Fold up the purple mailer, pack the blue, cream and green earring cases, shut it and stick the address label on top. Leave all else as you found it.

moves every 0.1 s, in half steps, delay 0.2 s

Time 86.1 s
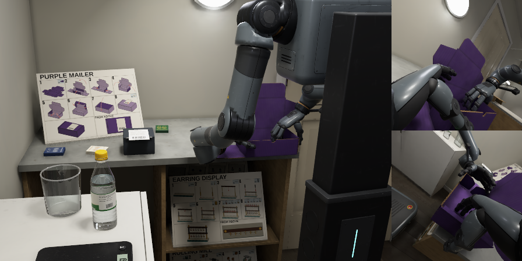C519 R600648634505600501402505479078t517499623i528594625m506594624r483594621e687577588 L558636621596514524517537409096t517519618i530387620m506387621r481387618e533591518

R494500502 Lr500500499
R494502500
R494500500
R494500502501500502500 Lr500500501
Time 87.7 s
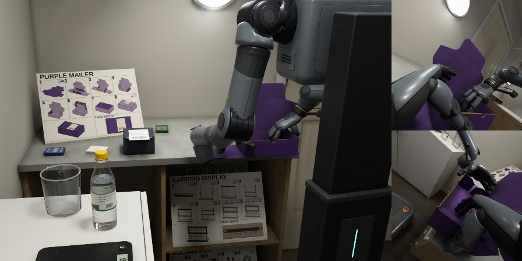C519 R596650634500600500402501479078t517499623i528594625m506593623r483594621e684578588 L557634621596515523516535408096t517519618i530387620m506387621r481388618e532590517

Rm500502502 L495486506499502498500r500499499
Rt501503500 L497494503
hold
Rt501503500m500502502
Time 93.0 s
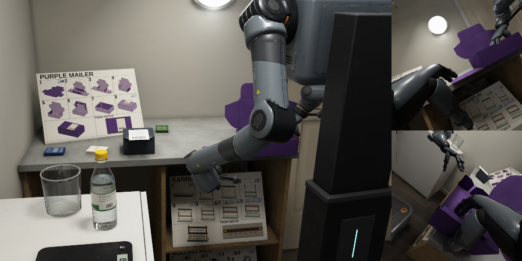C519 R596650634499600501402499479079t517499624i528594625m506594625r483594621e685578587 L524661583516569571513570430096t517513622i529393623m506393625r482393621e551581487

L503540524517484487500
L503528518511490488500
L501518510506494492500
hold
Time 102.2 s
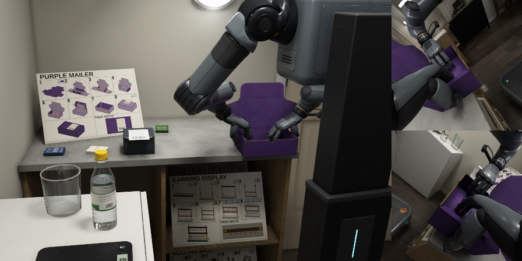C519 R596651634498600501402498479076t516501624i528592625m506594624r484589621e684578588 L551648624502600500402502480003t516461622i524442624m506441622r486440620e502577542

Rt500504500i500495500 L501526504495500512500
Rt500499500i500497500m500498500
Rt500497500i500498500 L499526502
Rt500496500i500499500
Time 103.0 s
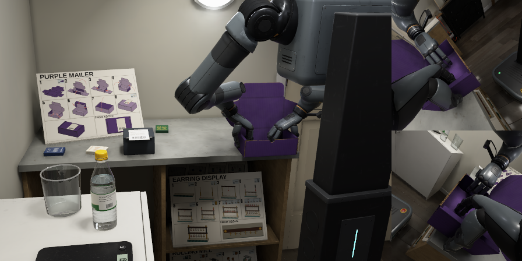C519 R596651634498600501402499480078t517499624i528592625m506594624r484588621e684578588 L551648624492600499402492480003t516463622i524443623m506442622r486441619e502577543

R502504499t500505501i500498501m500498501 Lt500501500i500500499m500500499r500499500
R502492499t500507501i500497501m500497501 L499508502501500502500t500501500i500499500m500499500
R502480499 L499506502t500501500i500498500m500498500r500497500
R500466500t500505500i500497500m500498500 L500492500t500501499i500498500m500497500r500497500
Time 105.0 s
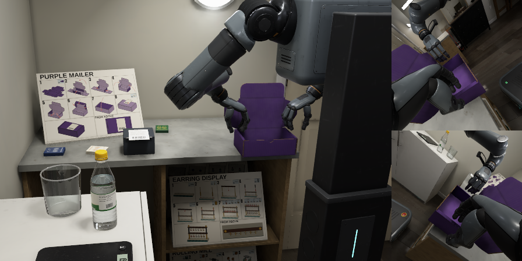C519 R607630636494600499402494480036t517516624i525568625m506570624r485569621e697570585 L546631623508600501402508480026t516474623i525432624m506432624r485432621e495572537

R500514500t500503500i500501500m500499500 L498514499
R502516499t500504499i500499500 L498518499
R502520499t499499501i500504501 L498518499
R502520499 L498518499
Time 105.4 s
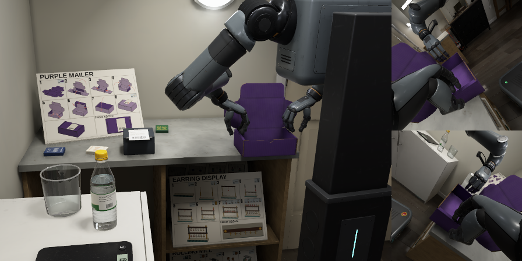C519 R607633636494600499402494480025t517525623i525566624m506567624r485569621e697571585 L546634623508600501402508480025t516474623i525432624m506433624r485432621e496573537

R504524501 L496524499
R504526501i500503501 L494526500m500498502
R505530503i500504501m500501501 L491528498m500497503
Rm500502501 Lm500497504
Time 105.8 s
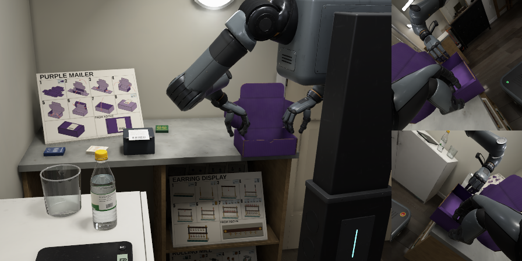C519 R607634636492600499402492480025t517525624i525566624m506567624r485568621e696571585 L546635623509600503402509480025t516474623i525432624m506434622r485432621e496573538

Ri500504502
Ri500504502 Li500500501m500496505
Ri500505502
R504528501 Lm500495506
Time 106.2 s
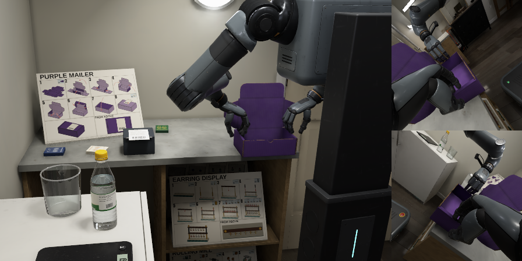C519 R607634636491600499402491480025t517525624i525566624m506567624r485568621e696571585 L546635623509600503402509480025t516474623i525432624m506434621r485432621e496573537

R504520501m500502501 L492520500m500494506
R504508501t500498500i501507502m500504501r500502500 L491514498m500493507
R507484496i501508502m500505501 L491504498m500492506
R512458490i501506502m500502500r500501500 L494494500m500492505
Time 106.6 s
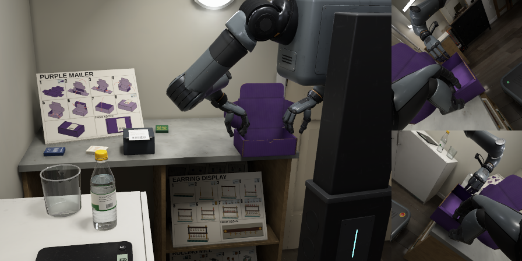C519 R607634636492600499402492480027t517525624i525569625m506569625r485569621e697571585 L546634623509600503402509480025t516474623i525432625m506434624r485432621e496573537

R529446485500508500500t500494500i501505500m500505500r499506500 L507488502
R547454475498516501500t500499500i500497499m500499499r500501500 L520486504
R547470477497524503500t500494499i500501498m500504499r499506500 L524490503m500503497
R539482484495532506500t500500499i500497499m500499500r500499500 L521496502i500501499m500505496r500501500
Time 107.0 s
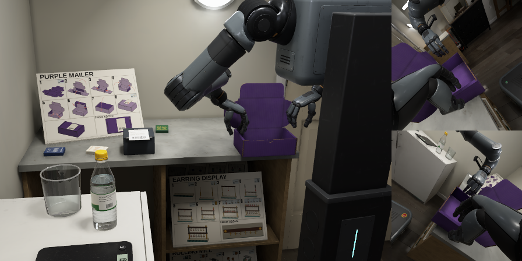C519 R613624633493600498401493486037t516521624i526575626m506574625r485573621e705565580 L547632624508600501402508480028t516474623i525432625m506427629r485432621e496573538

R533490490496536507500t500494500i500505500m500506500r499506500 L513510502499500504500
R525494494496536507500t500498500i500502500m500502500r500502500 L505524503498500507500t501499501i500502500m500504499r500502500
R520496496495536506500t500492500i501507500m500507500r499507500 L502538501499500511500t501497500i500503500
R519496494495536506500t500499500i500501500m500501500r500501500 L502548501498500513500t500499500i500501500
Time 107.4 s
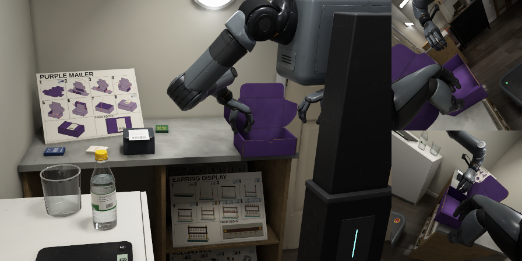C519 R621621630487599498402487512043t516517624i526576625m506577625r485577621e711561567 L550634624505600500402505480025t516474623i525433624m506432625r486433621e497574539

R519496494498536507500t500494500i501506500m500506500r499506500 L504544501497500511500t500498500r500501500
R517496495498534509500t500499500i500501500m500501500r500501500 L504534501498500509500t500498500i500502500m500503500r500502500
R513498496498534509500t500493500i501507500m500507500r499507500 L502520499500500506500t500495500i500504500m500506500r500505500
R510500497500536508500t500499500i500501500m500501500r500501500 Lt500495500
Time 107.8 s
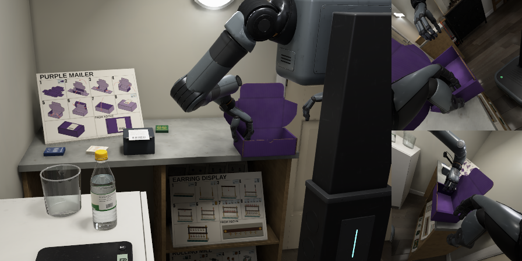C519 R625620629480598501411482542052t516513624i527581625m506581625r484581621e712561554 L551643624496600498402496480019t517471624i525435625m506435625r486435621e500576542

R503500503507534510500t500494500i501506500m500506500r499506500 Lt500495500i500505500m500506500r500505500
R497498509512532511500t501498500i500501500m500501500r500501500 Lt500501500i500505500m500506500r500505500
R491498519517528514500t501493500i501507500m500507500r499507500 Li500505500m500506500r500505500
R486498529522524516500t500498500i500501500m500502500r500501500 Li500505500m500501499r500505500
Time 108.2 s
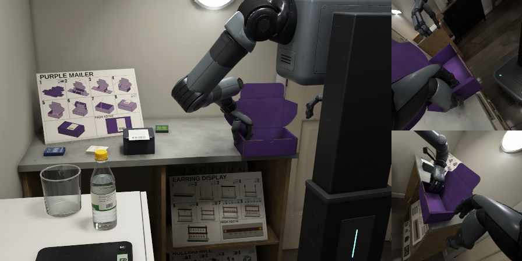C519 R626620630474596510424474559061t516508624i527586625m506586625r484586621e706566539 L551644624495600499402495480010t517467624i525440625m506442625r486440621e500576542

R484496538524522518500t500493500i501506500m500507500r499506500 Li500505500r500505500
R483492541524522518500t500498500i500502500m500502500r500502500 Li500505500r500505500
R482490545524522518500t500493500i501507500m500507500r499507500 Lt500493499i500502499m500503500r501506500
R483488547526520517500t500498500i500502500m500502500r500503500 Lt502481494i499508496m500507498r500503499
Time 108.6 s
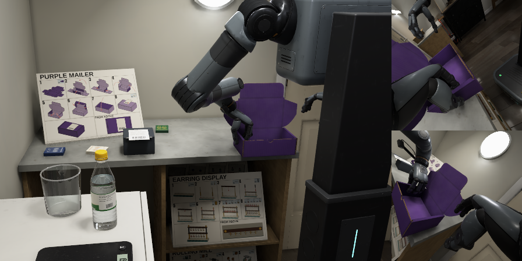C519 R622618638466589531440454565071t517503624i528591625m506591625r483591621e695573531 L551644624495600499402495480010t517471624i524446625m506443624r487445621e500576542

R484486551526520517500t500495500i500505500m500505500r500505500 Lt503469488i499513493m500510496r500505498
R484484557526520517500 Lt504468486i499516492m500508496r501507497
R482484566526518517500 Li499517492m500509496r500506497
R478486573523514514500
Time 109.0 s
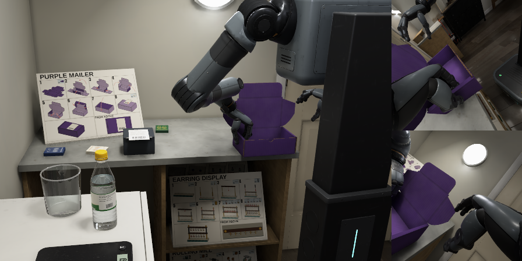C519 R618615650461576553457435562081t517498624i528596625m506596625r483596621e683581530 L551644624495600499402495480004t517467623i524446624m506446624r487447621e500576542

R470492566515508508500
R463496551
R466500533
R473500521500502500500
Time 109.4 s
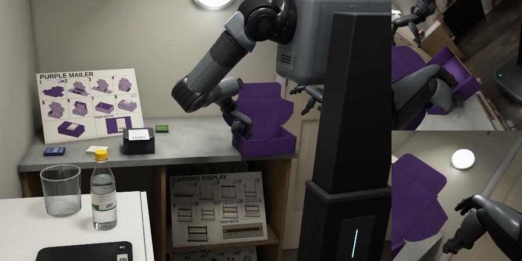C519 R612612665460566564466425557083t517497624i528596625m506597625r483596621e673587539 L551644624495600499402495480004t517467623i524446624m506447624r487448621e500576542

R484498509
R496500501
hold
hold
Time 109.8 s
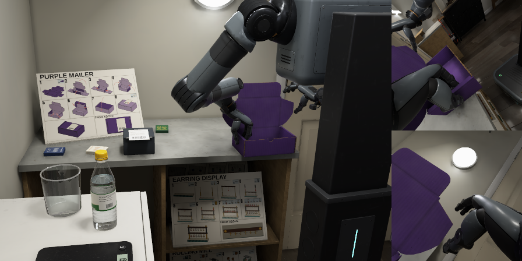C519 R608612667461566564466425557083t517497624i528596625m506597625r483596621e667589541 L551644624495600499402495480004t517467623i524446624m506447624r487448621e500576542

hold
hold
L499498498
R499500498 L501498498
hold
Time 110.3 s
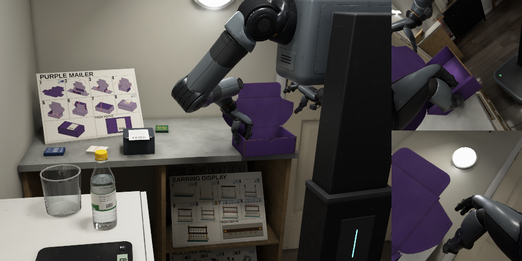C519 R608612667461566564466425557083t517497624i528596625m506597625r483596621e668589541 L551644624495600499402495480003t517467623i524446624m506447624r487448621e500576542

hold
R494500508500494500500
R486500517502492499500
R476498511502492501500 L500500500
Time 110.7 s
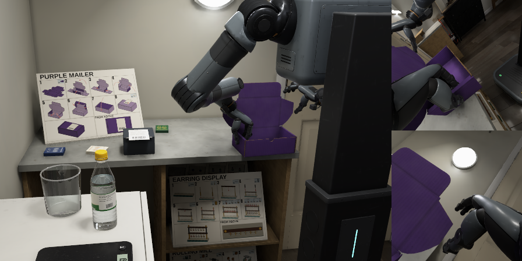C519 R608612668460566563465425556083t517497624i528596625m506597625r483596621e669589543 L551644624495600499402495480003t517466623i524446624m506447624r487448621e500576542

R467500495501492502500
R474500470496498499500
R483498451491506498500
R487502450482506503500t503499500 Lr500502499
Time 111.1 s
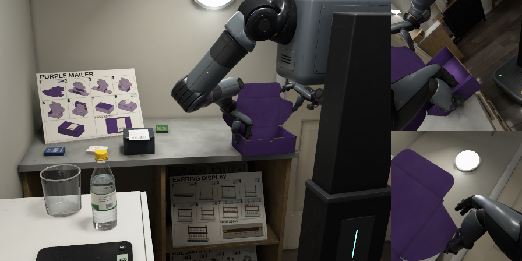C519 R602612667457566561463425555082t514497623i528596625m506597625r483596621e669590544 L551644624495600498402495480003t518467623i524446624m506447624r487449620e500576542

R486504460471504509500t504499500e440494453
R486508475466500512500t505499500e458498477
R485510486467496514500t503500501i500499500m500499500e488502502
R488510493467494514500e510504520
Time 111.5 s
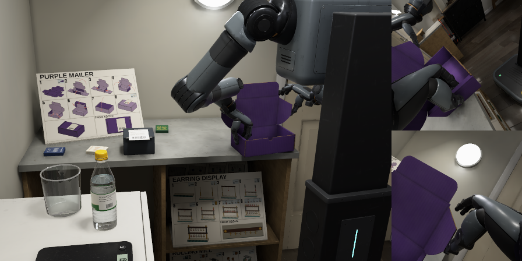C519 R599613658455574549467435569083t516497623i528596625m506597625r483596621e658589535 L551644623495600498402495480003t518467623i524446624m506447624r487449620e500576542

R491510497467494514500t501503500m500498500r500498500e523504529
R491512497469494514500t501503500m500500499e534504536
R491512497468492512500t501511501i500495501m500498500r500495500e539504540
R489514497468492512500t501522501i499488501m500494500e539502545
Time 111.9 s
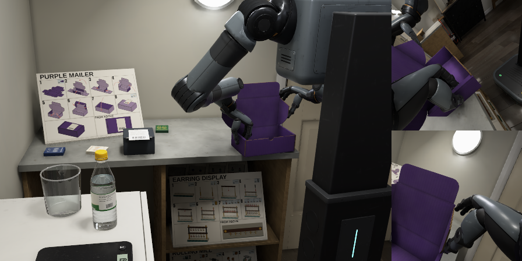C519 R596616656445579528470450581080t516498624i528595625m506595625r483595621e663590541 L551644624495600499402495480003t518467623i524446624m506447624r487449620e500576542

R487514498466492512500t502524500i499486501m500492500r500496500
R484512496469494514500t502526498i499486500m500491500r500496500
R481510493469494516500t502519496i499488498m500491499r501493500
R477512492469496516500t502518495i499486497m500487499r501489500 Lt501469487
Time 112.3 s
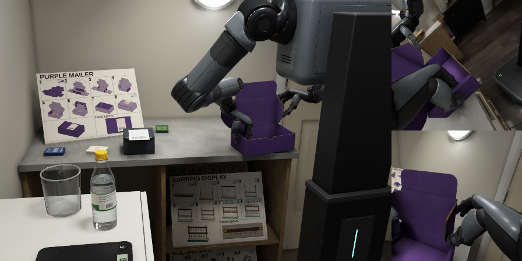C519 R593619655436577505469468590047t516521624i527582626m506588625r484590621e669590550 L551644624495600499402495480003t518467623i524446624m506448624r487450620e500576542

R472510492469498516500r501490500
R469506495472502517500t502511496i499490498m500492499e491502519
R470504497475506516500t502510497i499487498m500489499r500496500e497502518
R477504499481506512500t501503499i499491498r501492500e493502511
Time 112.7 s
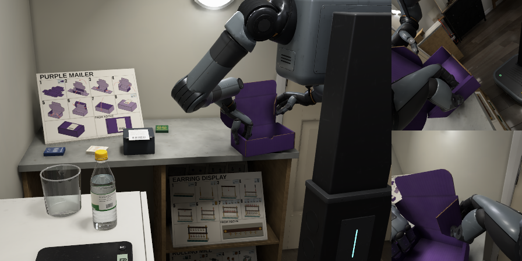C519 R587620653427567488471485595020t517536620i526571624m506575624r485579621e668591555 L551644624495600499402495480004t517467623i524446624m506448624r487450620e500576541

R484502501489506505500t501503499i499491498m500492499r501488500e488502502
R490502501496504501500t500505498i500493498e491502498 Lt502469486r500500501
Rt501509497i500493498m500497499e495502497
Rt501511496i499492498m500497499
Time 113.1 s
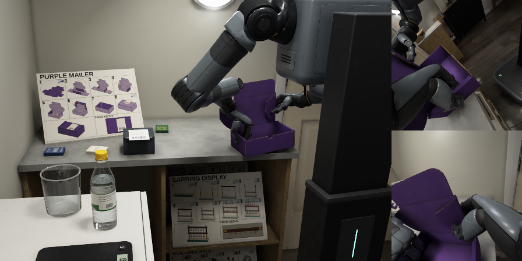C519 R584620653423561485476493597007t518541618i525563622m506566622r486568621e667591556 L551644624495600499402495480004t517467623i524446624m506448624r487450620e500576541

R499500498t501508497 Lr500502499
R502500499t501510497i499489498m500493500r500496500
R506500500t501506499i499490498m500494500r500495500
R513498502t501504499i500493498m500496499r500496500
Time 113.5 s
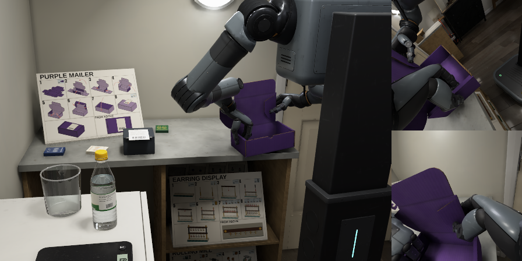C519 R584620653423561485476493597002t517544618i525562623m506564622r486566621e666591556 L551644624496600499402495480004t517467623i524446624m506448624r487450620e500576541

R525496507501500498500t500502499i500499499m500500499r500501500
R539492511505500494500t500504498m500500499r500501500
R560486518510502493500t500504498i500500499m500501499r500502500
R573480520516504489500m500501500
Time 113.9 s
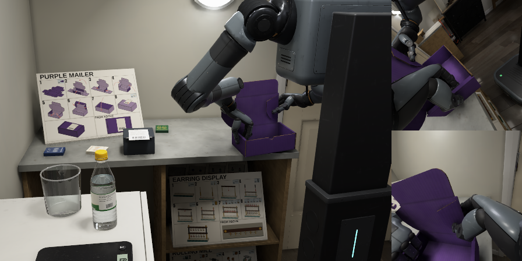C519 R589620654424563485476493597003t517542619i525562623m506562622r486564621e670591556 L551643624496600499402496480003t517467623i524446624m506447624r487449621e500576542

R567482509518500484500t501502499i500500499m500502500r500502500
R550488493519492480500t500494501i500504501m500504501r500504500
R533498471518484478500t500482504i501512502m500511501r499509500
R524502453517478480500t499484504i501507502m500505501r500503500
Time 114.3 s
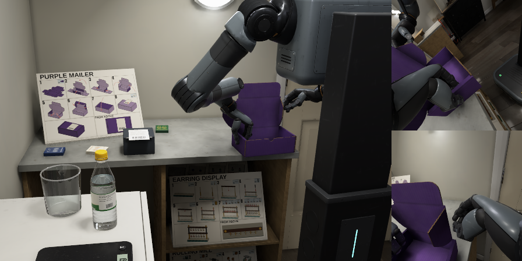C519 R603617656432573493473484595003t517544618i525562622m506564622r486566621e679588554 L551644624495600499402495480003t517466623i524446624m506447624r487449621e500576542

R519504444516474483500t500482504i501510502m500509502r499506500
R517506445516472485500t500490502i500504501m500503501r500501500
R517508447516470485500t500489502i501508501m500508501r499507500
R517508447514470485500t500496501i500501500m500501500r500501500e545468491
